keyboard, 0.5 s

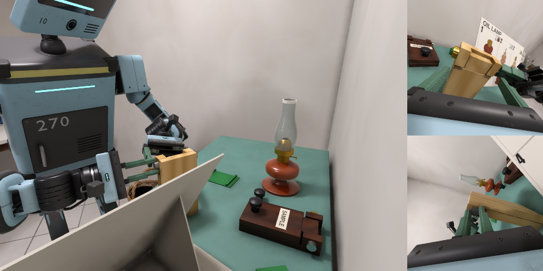R -134 264 519, 88 -2 47, 24 87 -42, 19. L -95 286 583, 33 17 -93, -90 -25 -37, 110. Base. Camera 1283, 0 33 94, 100 1 0

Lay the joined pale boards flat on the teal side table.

R> x19 L> a13 f23 w11 i2 q4 l12
